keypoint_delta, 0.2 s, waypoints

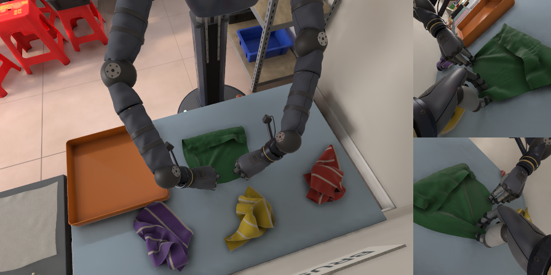R -31 832 248, 1 100 -1, 96 0 28, 12, tips 15 34 124, 25 58 126, 7 64 125, -10 40 66, -22 39 60. L 114 832 291, 0 100 -1, 96 0 29, 17, tips 15 -30 124, 24 -63 126, 6 -62 125, -10 -40 66, -21 -39 60. Base. Camera 847, -3 89 45, 100 3 0

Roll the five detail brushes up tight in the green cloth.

R498505499503500502495500499t500505500i499500499m500500500r500500500l500500500 L501505500494500498507501502t500495500i500504499m500500500r500501500l500500500 B500500500
